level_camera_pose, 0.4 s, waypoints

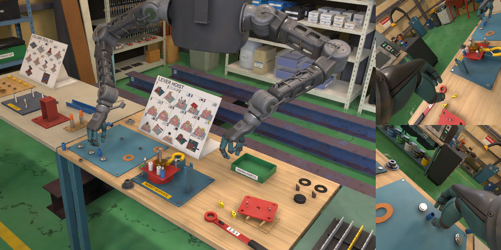R -383 875 1492, 1 100 0, -48 0 -88, 27, tips 15 25 124, 23 68 125, 6 68 125, -10 40 66. L 176 731 1181, 0 100 1, 92 -1 38, 26, tips 15 -26 124, 23 -67 125, 6 -67 125, -10 -40 66. Base. Camera 947, 1 46 89, 100 -2 0
R404719623501600500452500412027t500500500i500500500m500500500r500500500 L544683545500600501592499538026t500500500i500500500m500500500r500500500 B500500500

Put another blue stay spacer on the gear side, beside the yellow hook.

R404728622501600499451500413027r500501499
